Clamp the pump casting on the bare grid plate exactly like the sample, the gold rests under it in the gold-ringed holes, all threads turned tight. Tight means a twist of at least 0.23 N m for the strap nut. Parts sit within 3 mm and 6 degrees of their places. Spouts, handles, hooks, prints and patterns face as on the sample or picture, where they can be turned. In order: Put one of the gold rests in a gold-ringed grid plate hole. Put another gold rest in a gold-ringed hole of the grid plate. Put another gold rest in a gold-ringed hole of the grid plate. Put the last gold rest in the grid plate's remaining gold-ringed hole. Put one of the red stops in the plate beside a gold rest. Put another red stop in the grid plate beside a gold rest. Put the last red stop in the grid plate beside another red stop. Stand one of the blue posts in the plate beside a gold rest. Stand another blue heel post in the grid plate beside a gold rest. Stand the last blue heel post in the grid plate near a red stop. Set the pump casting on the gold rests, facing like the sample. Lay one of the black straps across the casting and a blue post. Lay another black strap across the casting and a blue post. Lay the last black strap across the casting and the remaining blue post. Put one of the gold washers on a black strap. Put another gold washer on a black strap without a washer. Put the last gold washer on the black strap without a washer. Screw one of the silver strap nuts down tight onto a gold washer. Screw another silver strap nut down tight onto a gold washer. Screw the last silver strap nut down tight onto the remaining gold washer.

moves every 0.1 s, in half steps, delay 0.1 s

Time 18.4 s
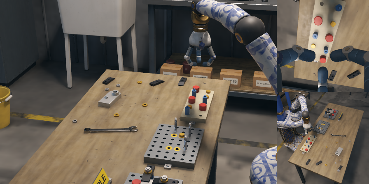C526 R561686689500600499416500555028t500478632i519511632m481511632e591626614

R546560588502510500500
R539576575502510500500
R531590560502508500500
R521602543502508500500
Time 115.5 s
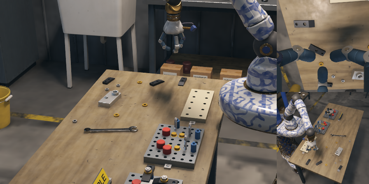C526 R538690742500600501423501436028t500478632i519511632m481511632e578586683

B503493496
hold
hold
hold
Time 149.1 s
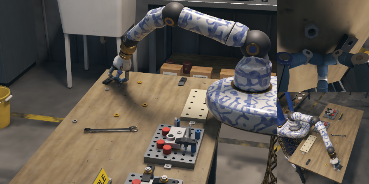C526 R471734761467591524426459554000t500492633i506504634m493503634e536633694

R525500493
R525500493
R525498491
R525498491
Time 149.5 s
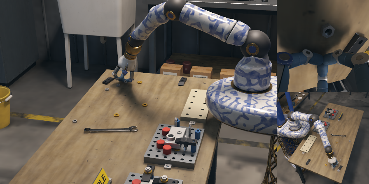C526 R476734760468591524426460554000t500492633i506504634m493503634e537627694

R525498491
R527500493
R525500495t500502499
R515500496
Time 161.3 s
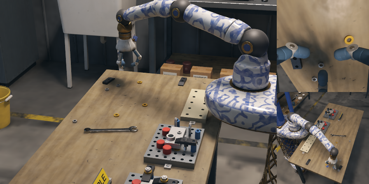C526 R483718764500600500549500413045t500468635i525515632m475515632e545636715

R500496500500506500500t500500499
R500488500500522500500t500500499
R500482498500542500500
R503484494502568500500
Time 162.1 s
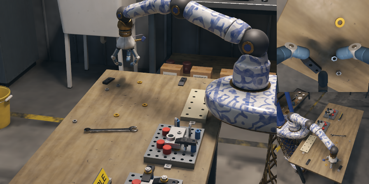C526 R483714762500600500476500403048t500468632i528516632m472516632e544631712

R503504490502592500500
R503506492502592500500
R501508494500592500500
R500510496500592500500
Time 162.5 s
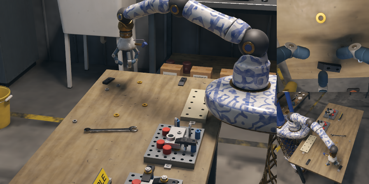C526 R484715760500600500419500442048t500468632i528516632m472516632e543628709

R502510496500592500500
R502508496500590500500
R500508498502590500500
R500510500502592500500
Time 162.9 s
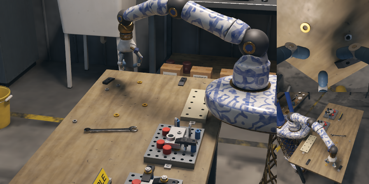C526 R484718759500600500400500508048t500468632i528516632m472516632e541630707

R500510498500592500500e490510485
R500510498500592500500e488512482
R500510498502590500500
R500508498502592500500
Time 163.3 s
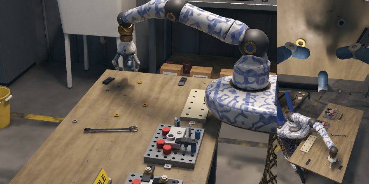C526 R484720759500600500429500571048t500468632i528516632m472516632e539632704

R500508498500592500500
R500510500500592500500
R500510500502590500500
R500510500502590500500
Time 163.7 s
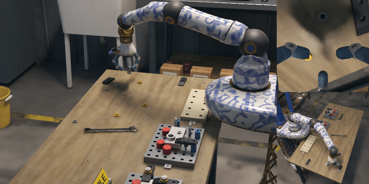C526 R484722759500600500492500600048t500468632i528516632m472516632e537634702

R500510500502590500500
R500510500502592500500
R500510498502592502500
R500510498502590502500
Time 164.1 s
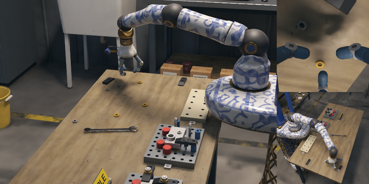C526 R484725758500600500558500582048t500468632i528516632m472516632e535637701

R502510500500590500500
R502512500500590500500
R500512500502590500500
R500512500502590500500e491518491
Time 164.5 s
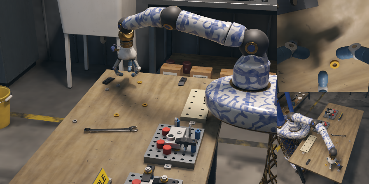C526 R484727758500600500596500526048t500468632i528516632m472516632e534639699

R500512500502588500500e491518491
R500512500500588500500e495518493
R500512500500574500500
R498506500500538500500
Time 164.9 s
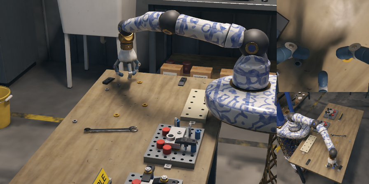C526 R485730758500600500592500461048t500468632i528516632m472516632e533643697

R500502500500510500500
hold
hold
R498484500502480502500t500504500i496498500m504498500
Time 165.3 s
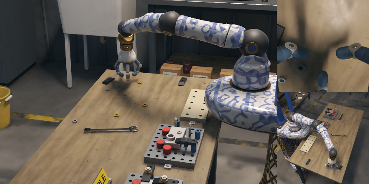C526 R484731758500600500588500452048t500468632i528516632m472516632e532644697

R496470500503458504500t500505500i496497500
R488470503505434505500t500504500m504497500
R479476505507416505500t500502500i496498500m504497500
R473482507511406505500t500506500i496498500m504497500
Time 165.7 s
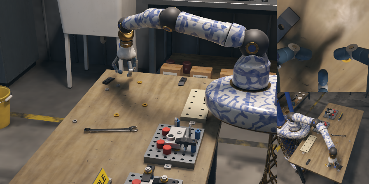C526 R482725759496600503599504488039t500472632i524514632m476514632e533639696

R471490507511404505500i496498500m504498500
R471494507514406504500i496498500m504498500
R473496507516406502500t500503500i496498500m504498500
R475498507516406500500i496498500m504498500
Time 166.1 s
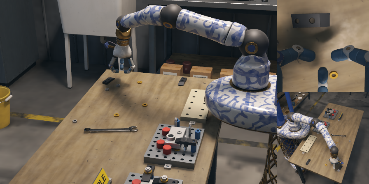C526 R476723760489599508582504557029t500478632i520511632m481511632e534636698

R475500507518406500500t500503500i496497500m504498500e502500502
R473500507520406500500t500503500i496497500m504498500
R473500507522408499500t500504500i496497500m504497500
R473502507523408497500t500504500i496498500m504497500
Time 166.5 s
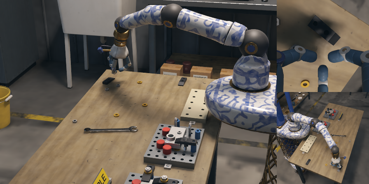C526 R470723762482598513524492597020t500481633i515509633m485509633e534636698

R473504507525408495500t500504500i496498500m504497500
R471508507527410493500t500504500i496498500m504498500
R471512507527410493500t500504500i496498500m505498500
R477522505527414493500t500505500i496498500m505498500
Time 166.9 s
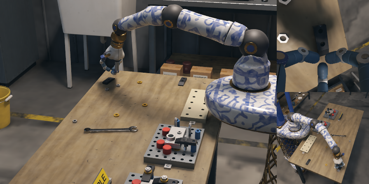C526 R463724764476595517457473586010t500486633i511506633m490506633e535638701

R483526504527422493500t500505500i496498500m504497500
R492516501517452496500t500505500i496497500m504497500
R498504502506484499500t500505500i495497500m504498500
R500500500t500505500
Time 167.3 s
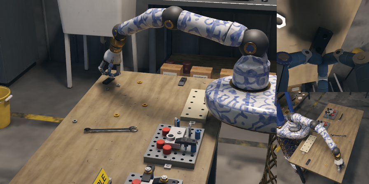C526 R460728765471594520423465553000t500491633i507504633m494503634e536640703

Rt500503498i496498497m505498497
R498500500t500504497i495497496m506497496
R494508503
R488516503i494497496
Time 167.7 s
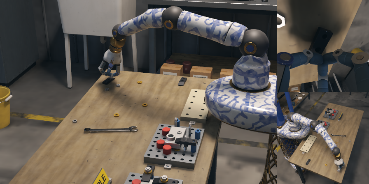C526 R460729765471593520423464553000t500492633i507504634m494503634e536640703

R492520501
R498518502
R500516500
R500512500
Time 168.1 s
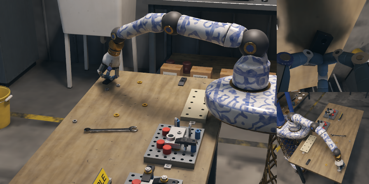C526 R458733765471594520423465553000t500493633i507504634m494503634e535646704

R510508497
R521508495
R527506491t500504497i492495494m508496494
R529506492t500507495i488493491m512493491
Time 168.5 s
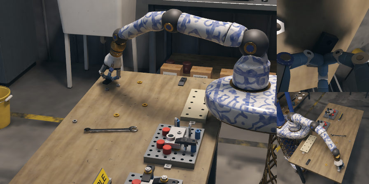C526 R461733764471593520423464553000t500494633i507504634m494504634e535643703

R529504493m512493490
R529504493
R527500493e503472492
R527498491e503472492
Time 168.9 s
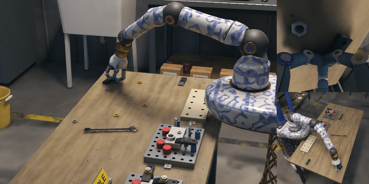C526 R467734763471593520423464553000t500493633i506503633m494503634e537635702

R525498491e504474497
R527500493e508476499
R527500495e508478501
R527500493t500506496i491495493m509495493e508478501
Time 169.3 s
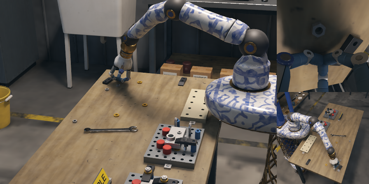C526 R473734761471593521423464553000t500493633i506503633m494503634e538629701

R525500491t500502499i496497497m504497497e510478501
R525498493e510478501
R527500493t500502498i497497497e510480501
R525500493t500502498e510482503
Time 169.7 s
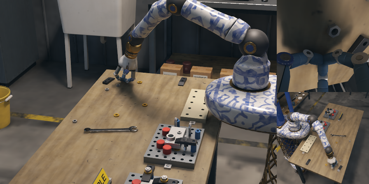C526 R478734760471593521423464553000t500493633i506503634m494503634e540624701

R515500496i496498497e506490503
R504498499e502496500
R500492500i496498497m504498496e500496498
R500486500t500502498i497498497e501492494
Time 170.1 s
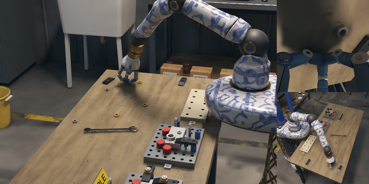C526 R481734759471593521423464553000t500492633i507503634m494503634e541622702

R500480500t500495499i503502498m497502498
R500478500t500483501i514508500m486508500
R502486500t500476501i521512500m478513500
Rt500480501i519511500m480512500
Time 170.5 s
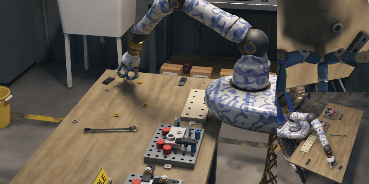C526 R481730759471593521423464553015t500482633i513507632m487507633e542619701

R500500500i512507500
Rm495503499
R500498500498502502500m499501500
R500490500494516503500t500500499
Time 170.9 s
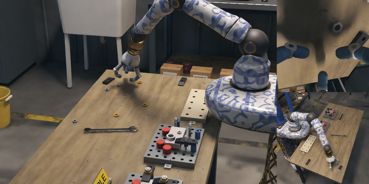C526 R481730759471593520423465553049t500467633i528516633m472516632e542619700

R500484500488536503500t500501499i499500500m501500500
R500486498479560505500
R502490496473580507500
R505492495473590507500
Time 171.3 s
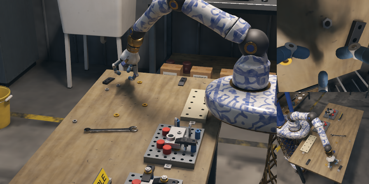C526 R481727759474595518448471580048t500468632i528516633m472516633e541619698

R503494494473592507500
R503496494475592505500
R505498495475592503500
R505502493477592503500
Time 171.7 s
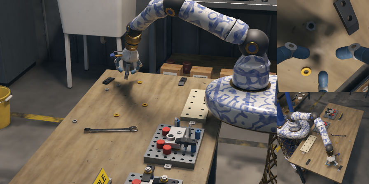C526 R482726757481597513514489598048t500468632i527516633m472516633e536623693

R505502495480592502500
R502502496482594500500
R502506496484594500500
R502508498486594498500
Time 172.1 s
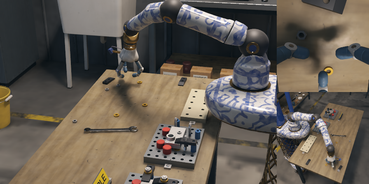C526 R483727756488599508575503566048t500468632i527516633m472516633e533629691

R500508498486594498500e488538499
R500508498488594497500e490540501
R500508500489592495500e495540507
R500510500491592495500
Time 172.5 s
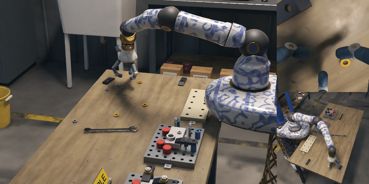C526 R484729755495600504600505500048t500468632i527516633m472516633e531637690

R500512500493586493500
R502508500497554496500
hold
R500498500
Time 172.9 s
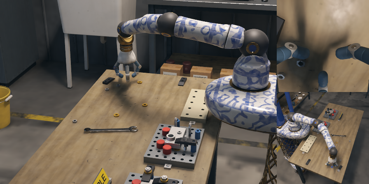C526 R484731755500600500588500452048t500468632i527516633m472516633e531643693

R498498500500500500500
hold
hold
R502492500
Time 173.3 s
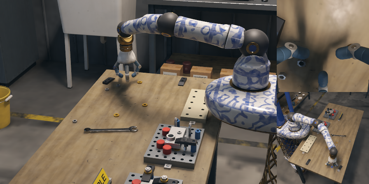C526 R484730755500600500587500451048t500468632i527516633m472516633e531644693

R502486500
R500484500
R500486500
R500490500
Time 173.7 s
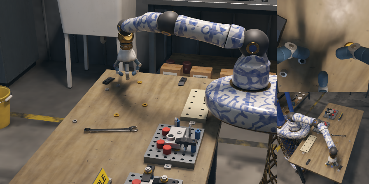C526 R484728755500600500587500452048t500468632i527516633m472516633e531642693

hold
hold
hold
B503500500
B510501500
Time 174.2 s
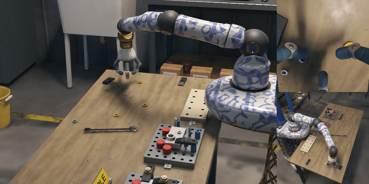C526 R484727755500600500587500452048t500468632i527516633m472516633e531641693

B519501500
B526502500
B528502500
B525502500
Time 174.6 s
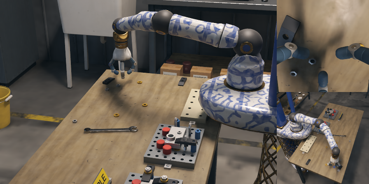C526 R477727757500600500587500452048t500468632i527516633m472516633e523641694

B518501500
B508500500
hold
hold
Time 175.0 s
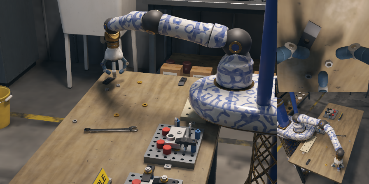C526 R469727759500600500587500452048t500468632i527516633m472516633e516641696

hold
hold
hold
R498486502
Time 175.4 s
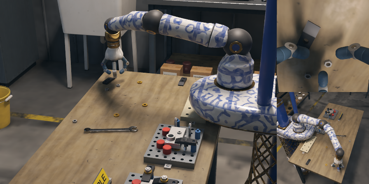C526 R469727759500600500587500452048t500468632i527516633m472516633e516641696

R492476503
R479486507
R469506510
R475530509
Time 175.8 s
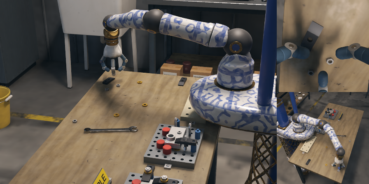C526 R467724759500600500588500452048t500468632i527516633m472516633e517642698

R487542504
R496528501
R500510502
hold
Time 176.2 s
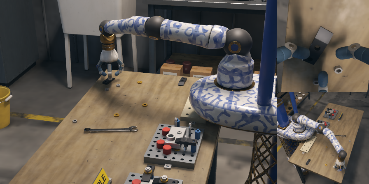C526 R463730761500600500587500452048t500468632i527516633m472516633e518650703

hold
R496502501
R494504501
R492508503
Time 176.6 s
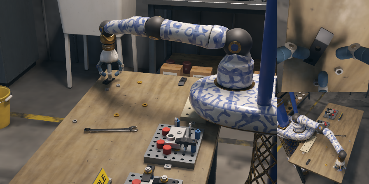C526 R463731761500600500587500452048t500468632i527516633m472516633e518651704

R494512503
R496520501
R498528500
R500524500
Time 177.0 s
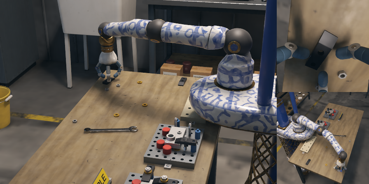C526 R461734761500600500587500452048t500468632i527516633m472516633e520655707

R500516500
R500508500
hold
Rt500502500i498499500m502498500
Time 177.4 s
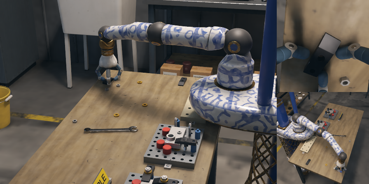C526 R461737761500600500587500452048t500468632i527516632m472516632e520658708

Rt500504500i496498500m504497500
hold
Ri496498500m504498500
Rt500503501i496498501m504498501
Rt500506501i496498501
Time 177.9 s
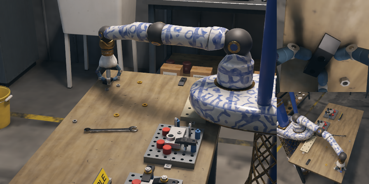C526 R461737761500600500587500452040t500471632i524514632m476514632e520658708

Rt500505501i496497501m504498501
Rt500499500i496497500m499500500
Rt500499499i499499499m500499499
Rt500502498i497497497m504497498
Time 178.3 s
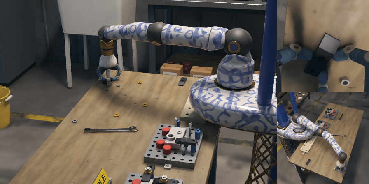C526 R461737761500600500587500452034t500473633i520512633m478513633e520658708

Rt500506497i494496496m507495496
Rt500508497i492494495m509494495
Ri493495496m507495496
Ri495494497m505495497
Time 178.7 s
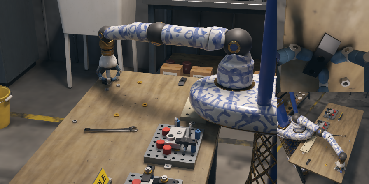C526 R461738761500600500587500452029t500474632i516512631m483512630e520658708

Ri497494498m503495499
hold
Rm502494498
R500500500
R500494500i498493498m501493498
R500486500
R500470500
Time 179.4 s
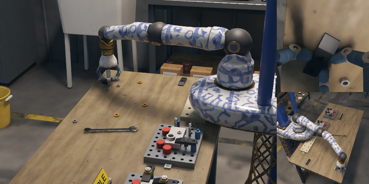C526 R461737761500600500587500451027t500474632i515512631m484511631e520658708

R502458500
R502470498t500508496i499492497
R500488498
hold
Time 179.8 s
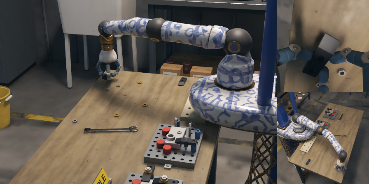C526 R462731761500600500587500452027t500474632i515511632m484511631e519653706

hold
Ri500492497m500493498 B499500500
B490499500
B475498499
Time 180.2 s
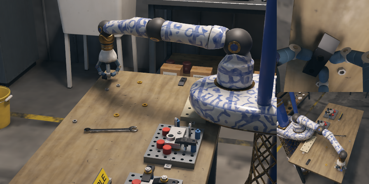C526 R461731761500600500587500452027t500473632i515511632m484511631e520653706

B462496499
B456496499
B459496499
B471497499
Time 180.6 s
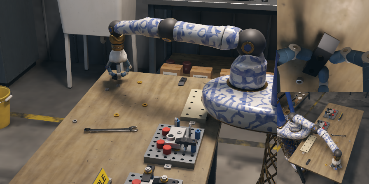C526 R476731759500600500587500451027t500473632i516511631m484511631e534653704

B487498500
B492498500
B487495500
B483493500
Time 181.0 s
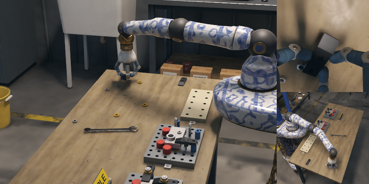C526 R484731758500600500587500451027t500473632i516511631m484511631e543653702

B489496500
hold
hold
hold
